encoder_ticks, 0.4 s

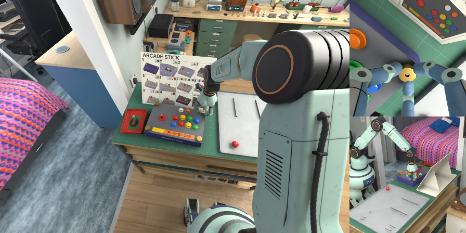R joints -13 32 96 -2 44 99, 501 121 75, 0 0 -100, 10 -100 0, 19, tips 0 -18 146, 15 9 145, -15 9 145. Torso joints 284. Base. Camera 43 219 673, 56 7 -83, 13 -99 0
1897,2415,3141,2023,2554,3174,19,0,-18,146,15,9,145,-15,9,145,284,0,0,2048

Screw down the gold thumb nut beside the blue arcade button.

1898,2414,3141,2023,2555,3523,25,0,-22,146,19,10,145,-18,12,145,284,0,0,2048
